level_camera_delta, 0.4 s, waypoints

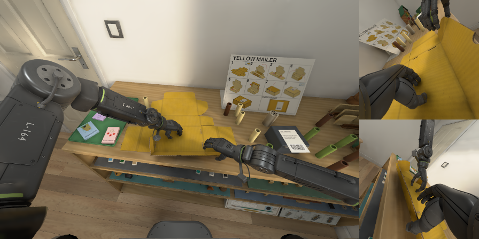R 135 529 275, -29 93 24, -72 -37 59, 55, tips 13 5 105, 18 73 106, 3 73 105, -10 74 102, -23 75 92. L -31 568 387, 2 100 0, -91 2 -42, 31, tips 14 -26 102, 17 -72 105, 4 -67 104, -10 -73 102, -23 -74 92. Base. Head 0 49. Camera 582, 0 75 66, 100 0 0

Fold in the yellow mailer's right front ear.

R499474554500475500501t500500500i500500500m500501500r500500500l500500499 L498510499499500501531t499528501i501499500m500491501r500499500l500499500 B500500500 E500499
